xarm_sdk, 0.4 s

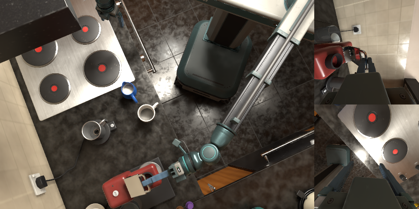R 349 -561 175, 0 0 -100, 0 -100 0, 80. L 925 -165 366, 69 -69 -20, 14 -14 98, 8. Camera 803 -171 1353, -14 -6 -99, -36 93 0
right.set_servo_cartesian([348.5, -561.0, 174.7, -179.9, 0.1, 0.0])
right.set_gripper_position(850)
left.set_servo_cartesian([925.2, -165.1, 366.2, 101.3, -0.1, 45.0])
left.set_gripper_position(83)

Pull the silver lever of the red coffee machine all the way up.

right.set_servo_cartesian([348.7, -561.0, 174.8, -180.0, 0.1, 0.0])
left.set_servo_cartesian([964.1, -203.3, 382.0, 97.6, 0.3, 45.5])
left.set_gripper_position(52)
